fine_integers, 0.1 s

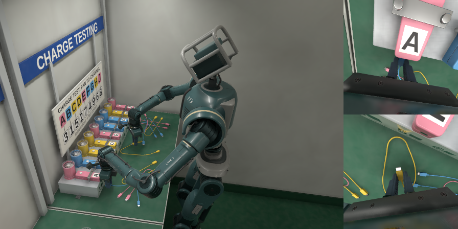R 433 -126 55, -1 -1 -100, 57 -82 0, 15. L 484 221 47, 0 -1 -100, 1 -100 1, 15. Base. Camera 116 1105 1068, 7 -84 -53, -99 -12 6
43322,-12599,5548,29931,9368,-128,1486,48350,22068,4663,31337,204,21,1491,0,0,0

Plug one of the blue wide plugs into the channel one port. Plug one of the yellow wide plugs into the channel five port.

45001,-12296,5383,31167,3281,-79,0,48370,22075,4685,31336,206,15,47,-19,-9,1
